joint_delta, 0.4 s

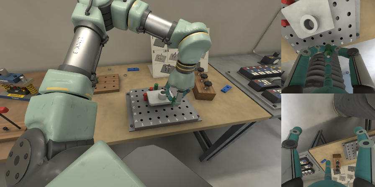R joints 120 36 -82 101 -114 141 107, 418 -175 284, 0 0 -100, 0 100 0, 142, tips 0 -82 147, 71 41 147, -71 41 147. L joints -54 145 61 115 -91 87 16, 430 162 121, 0 1 -100, 88 -47 -1, 16, tips 0 17 145, 14 -8 146, -13 -7 144. Torso joints 248. Base. Head 41 43. Camera 88 54 469, 55 48 -68, 66 -75 0

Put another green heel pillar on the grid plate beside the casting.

R500501501502501500501500 L393510572507408521560485t500488494i485511490m514508491 B500500500
